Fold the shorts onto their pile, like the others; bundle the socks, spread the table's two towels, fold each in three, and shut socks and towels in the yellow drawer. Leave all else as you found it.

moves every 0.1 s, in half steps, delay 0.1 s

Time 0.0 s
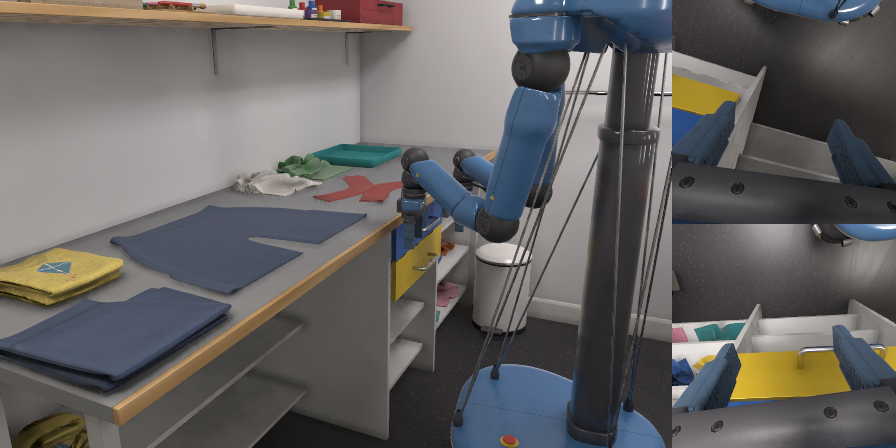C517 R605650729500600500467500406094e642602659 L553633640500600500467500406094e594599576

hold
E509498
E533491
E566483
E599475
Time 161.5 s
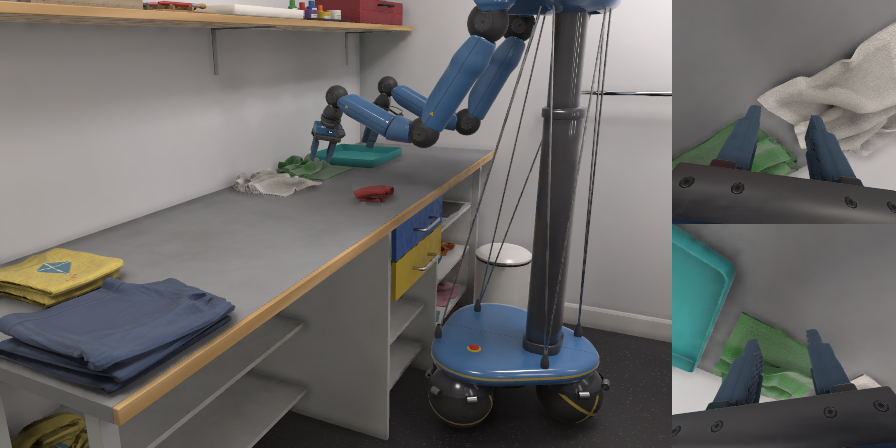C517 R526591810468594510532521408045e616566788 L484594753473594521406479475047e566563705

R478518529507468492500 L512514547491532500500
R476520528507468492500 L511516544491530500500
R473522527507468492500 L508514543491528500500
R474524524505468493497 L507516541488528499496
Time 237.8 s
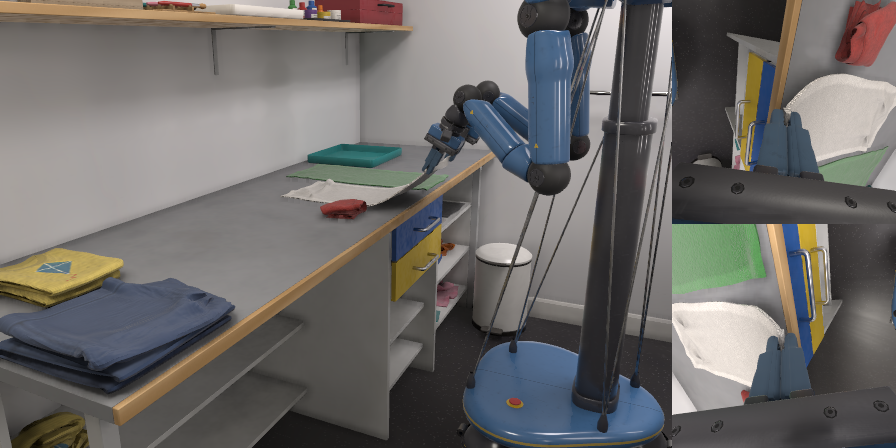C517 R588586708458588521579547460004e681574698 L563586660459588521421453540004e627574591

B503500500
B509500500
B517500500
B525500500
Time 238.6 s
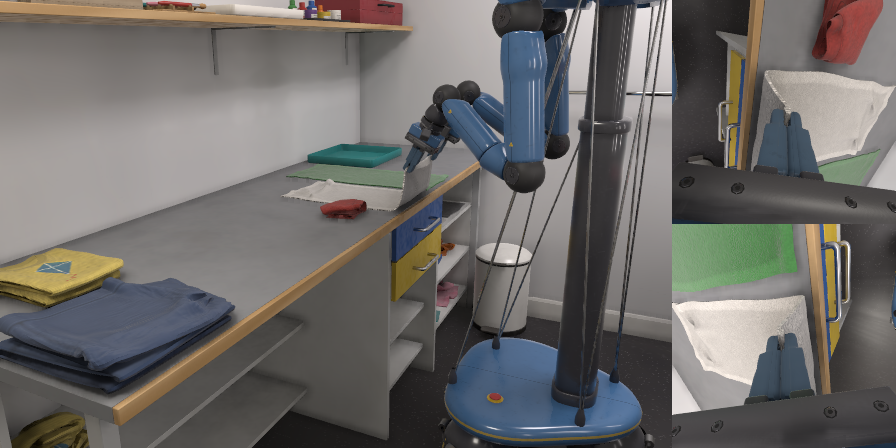C517 R571586716458588521579547460004e665574706 L547586668459589521421454540004e610574599

B539501500
B538500501
B536500501
B532500500
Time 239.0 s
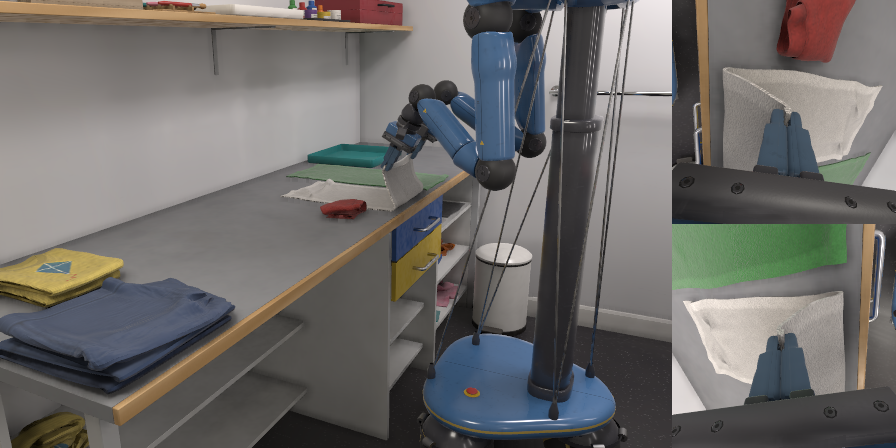C517 R555586724458588521579547460004e649574714 L531586675459589521421454539004e595574606

B527500500
B521500501
B514500501
B506500500
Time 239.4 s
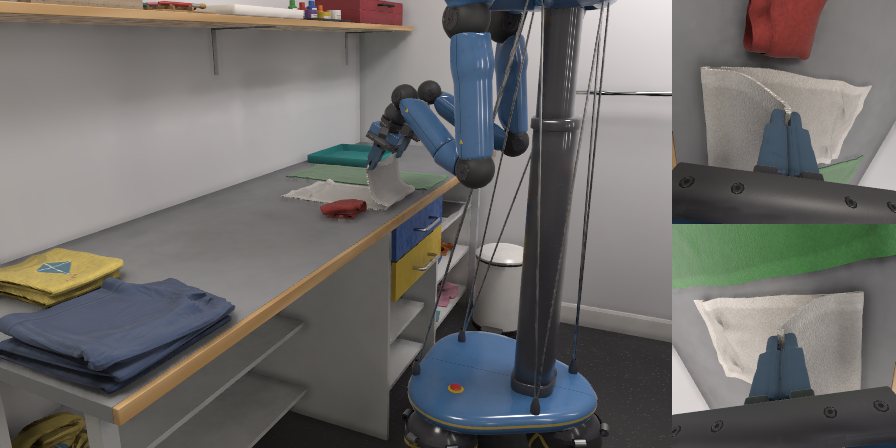C517 R546586728458589521579547460004e640574718 L522586680459589521421454539004e586574611

hold
hold
hold
hold
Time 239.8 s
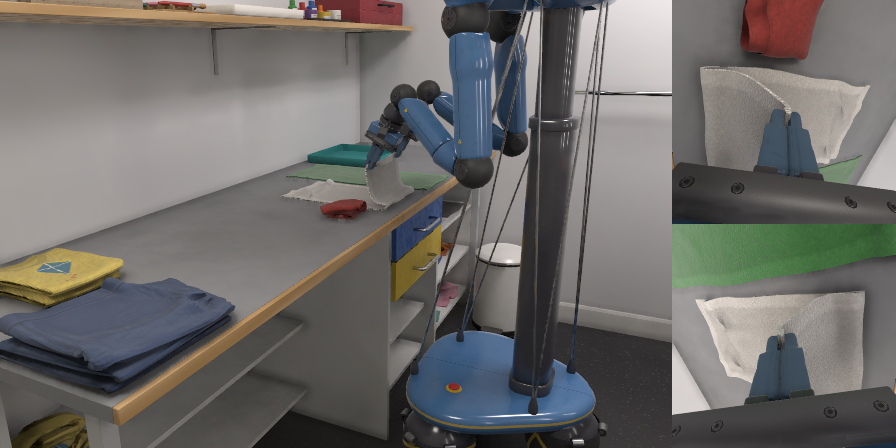C517 R547586728458588521579547460004e640574718 L523586680458588521421453539004e586574611

hold
hold
hold
hold
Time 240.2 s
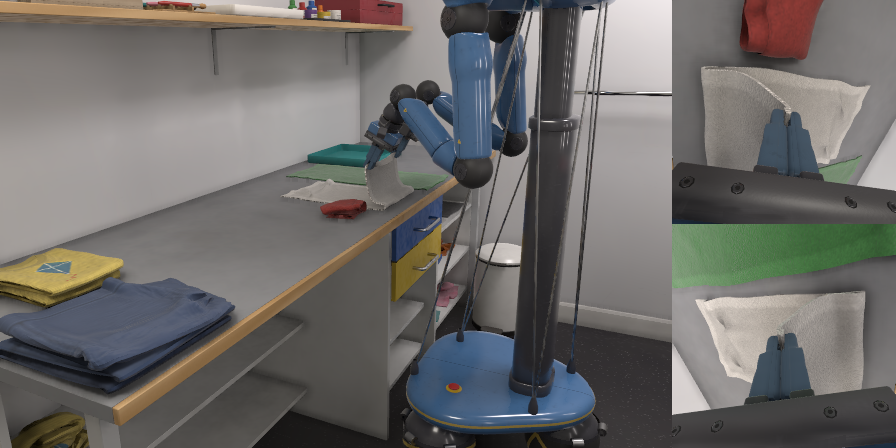C517 R546586728458588521579547460004e640574718 L522586680459589521421454539004e586574611

hold
R493506504499500498500 L493506504499500498500
R484514508497500495500 L484514508497500495500
R475520512495500489500 L475522512495500489500
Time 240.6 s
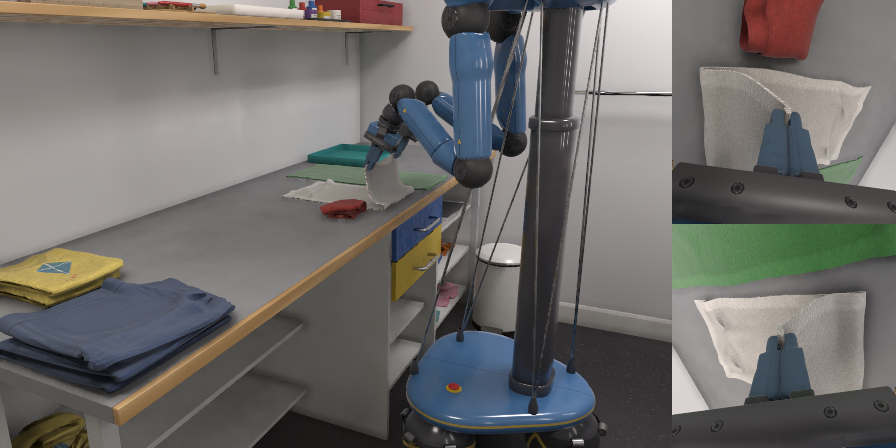C517 R545588729460589520580545460004e638575718 L521587681460590520420456540004e585575613

R470528517493500486500 L468528516494500487500
R469532518493500486500 L467532519493500486500
R468532516493500486500 L469532518493500486500
R469530515493500486500 L471532514493500486500
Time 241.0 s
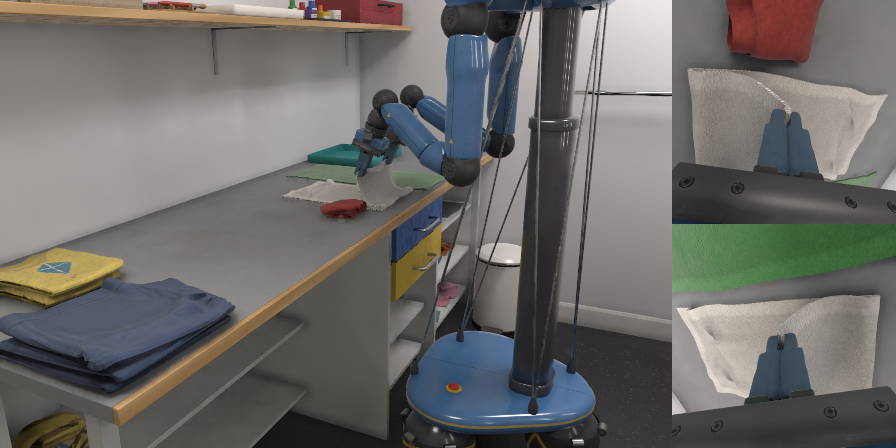C517 R538595732470594515584533458004e627575718 L514594684470594515416467542004e578575622

R471532514495500485500 L471534514493500486500
R471534514494500483500 L471534514492500484500
R471534514492500484500 L471534514492500484500
R473536513490500485500 L473536513492500484500
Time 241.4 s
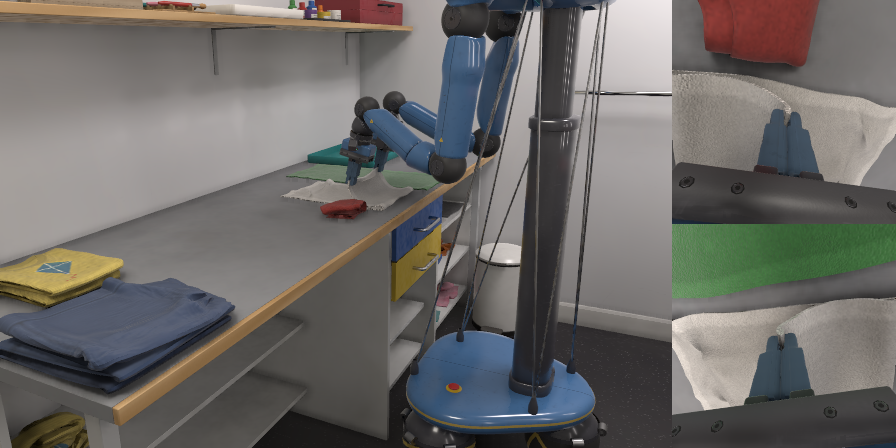C517 R532602736482598510588521456004e616575720 L508602688482598509412479544004e571575630

R475538512492500484500 L475538512492500484500
R475538512492500484500 L475538512492500484500
R477536511492500484500 L477536511492500484500
R482530509494500487500 L482530509494500487500
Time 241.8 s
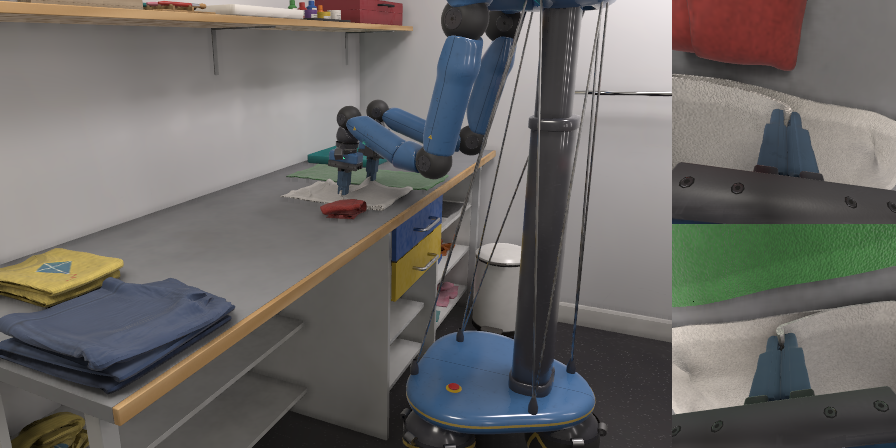C517 R526611738494600503589507455004e606573722 L502611690494600503411493545004e563573636

R487522506496500491500 L487522506496500491500
L495510503
R500500500 L500500500499500498500
hold
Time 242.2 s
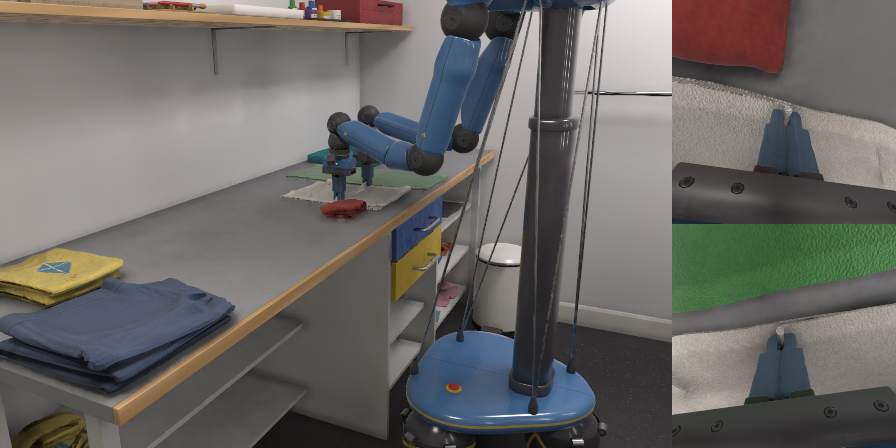C517 R524614739498600501589503455004e602572723 L500614691498600501411498545004e560572638

R502500499499500498500
R500500500
hold
hold
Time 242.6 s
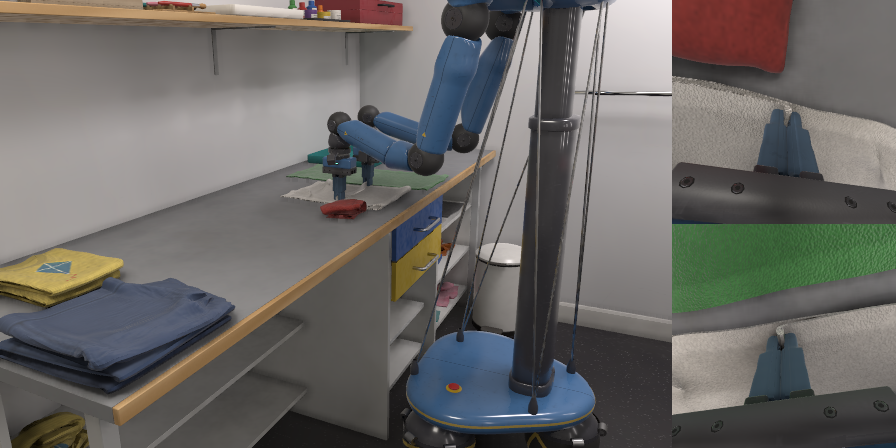C517 R524614739498600501589502455004e602572723 L500614691498600501411498545004e560572638

hold
R502500499500500500510 L502500499500500500510
R500502500500500500513 L502502499500500500513
R500502500 L500504500
R502502499501500502523 L500504500500500500516
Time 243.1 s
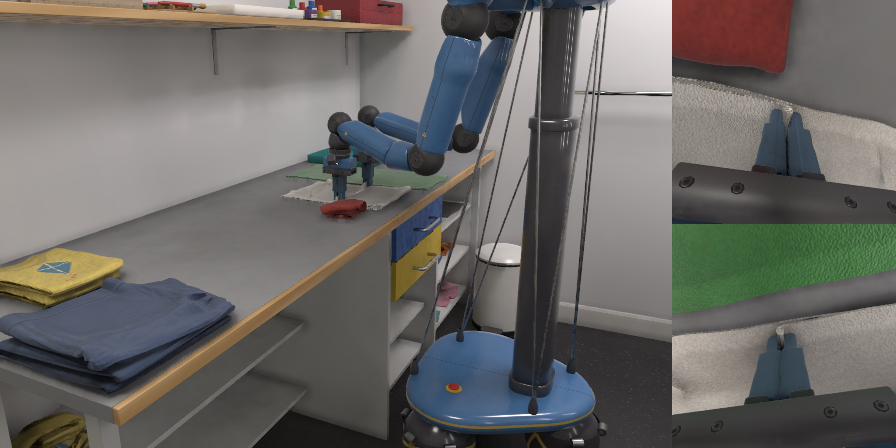C517 R524614739498600501589502455013e602572723 L501614691498600501411498545017e560572638

R502502499 L500502500501500502500
R500502500501500502504 L500500500501500502505
R489500505 L491500504501500502500
R480500510501500502500 L480500510501500502500
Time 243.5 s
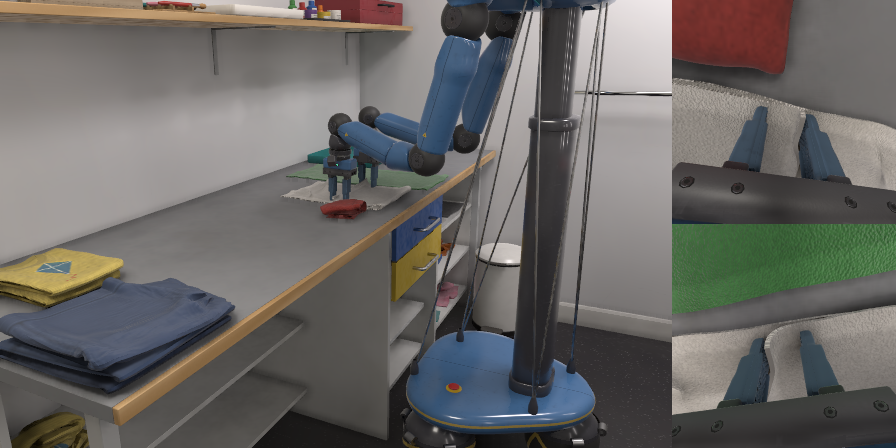C517 R524615739497600501589503455034e602572723 L500614691497600502411497545035e560572638

R468500516502500504500 L469500515502500504497
R462500519 L462500519
R459496520502500504500 L459496520502500504500
R461492519503500505500 L459492520502500504500
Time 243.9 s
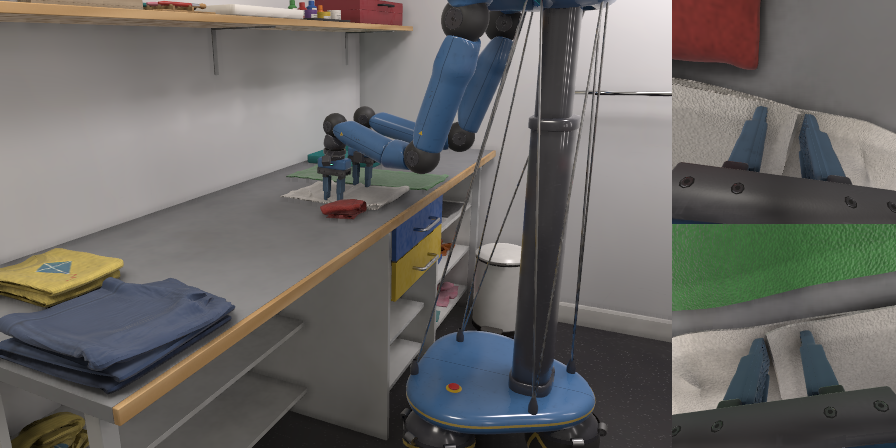C517 R517614743495600502589505455034e596570725 L493614695495600503411495545035e555570642

R462488519 L461488519503500505500
R462484519503500505500 L462484519503500505500
R463482520503500505500 L465482519503500505500
R465480519503500505500 L466478521503500505500
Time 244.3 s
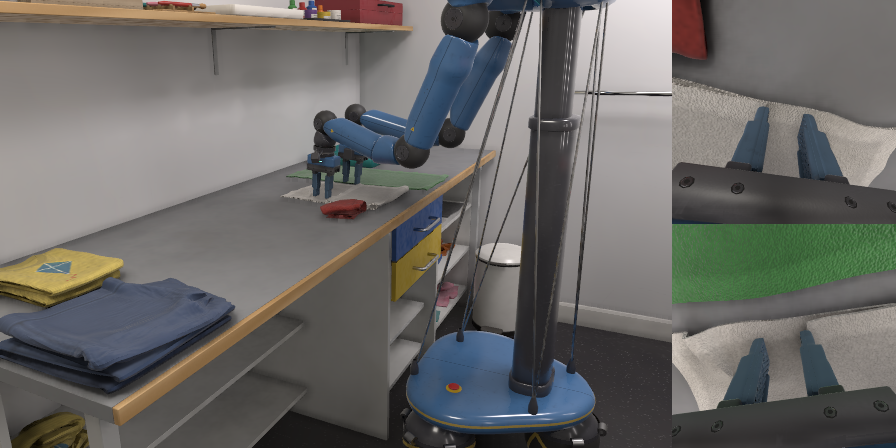C517 R509612747492600504589509455034e589567727 L484612699492600504411491545032e549567647

R467476519503500505500 L468476520503500505500
R470474517502500504500 L471474519
R477476511502500504500 L478478515502500504503
R484482508 L485484510
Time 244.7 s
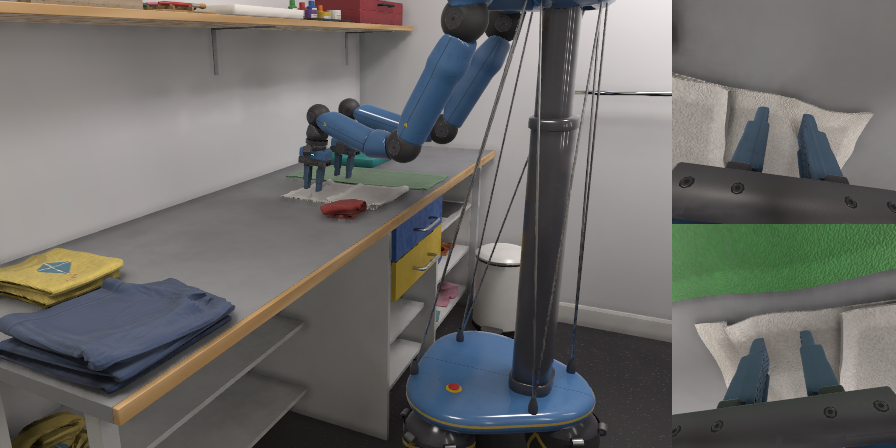C517 R502607751489599506589513456034e584564729 L478607704489599506411487544032e544564650

R491490504501500502500 L494492505
L498496501
hold
hold
hold
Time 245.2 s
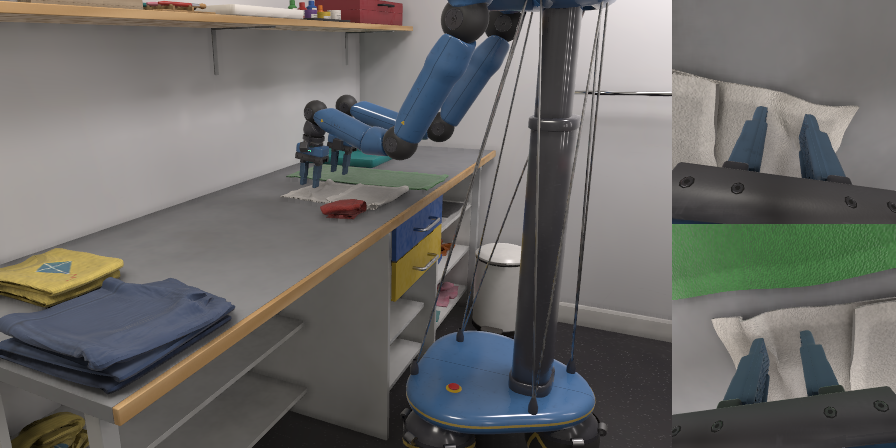C517 R500605752488599506589514456034e583563729 L476605705488599506411486544035e544563651

hold
R502504499 L500504500
R502516499e502518499 L500516500e502518499
R500528500e500532500 L500528500e502532499
R500530500e500534500 L500530500e500536500
R498520501e500522500 L500520500e500522500
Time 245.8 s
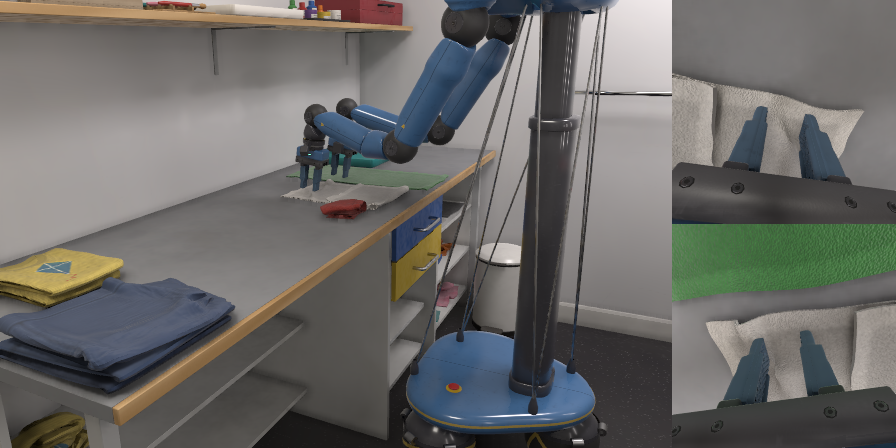C517 R500610752487599506589514456034e583569729 L476610705488599506411486544035e544568651

hold
hold
R502498499
hold
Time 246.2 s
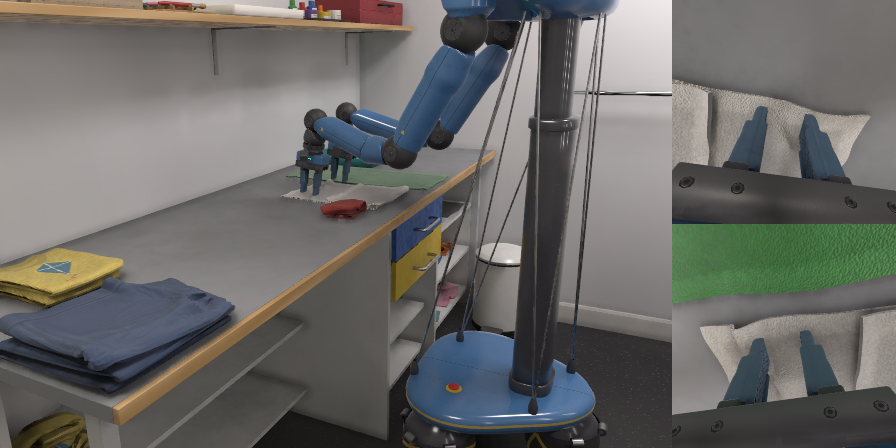C517 R500611752487599506589514456034e583570729 L476611705488599506411486544035e544569651

hold
R491500504499500498500 L490500507
R480500510498500496500 L480498514498500496497
R469500518497500495500 L466498521497500495500
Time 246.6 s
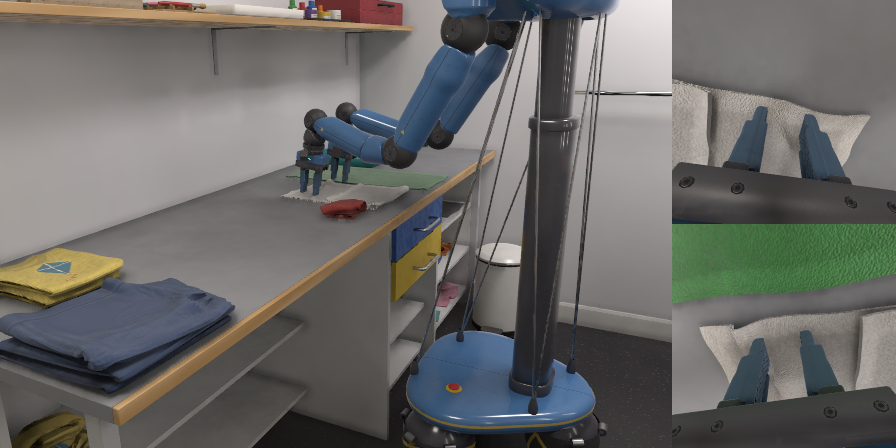C517 R499611753488599506589513456034e581568730 L475611706488599506411487544035e541568653

R461500521496500491497 L458500527496500493500
R458500523496500491500 L455500531496500491500
R458500523496500491500 L454500529496500491500
R460502522496500491500 L456502528496500491500
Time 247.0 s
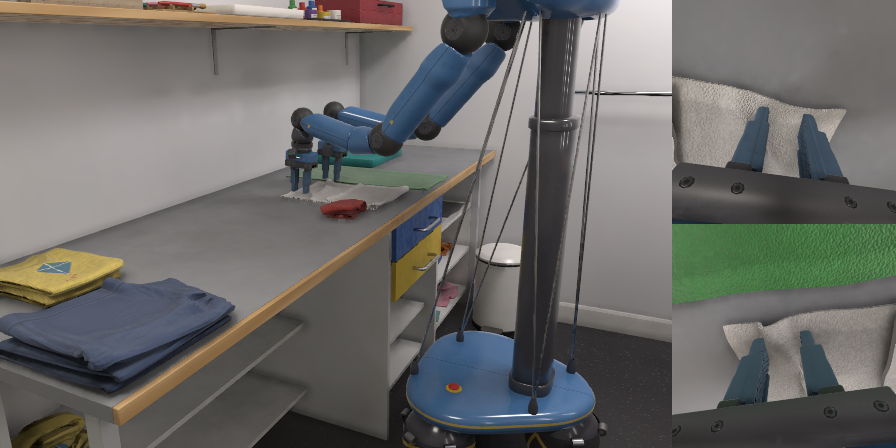C517 R490612757495600503589506455034e568558735 L466612712495600503411494545032e530556661

R463506520496502491500 L461504526496500491500
R474512515 L473512518
R487518509 L485518510
R497512504 L495514503
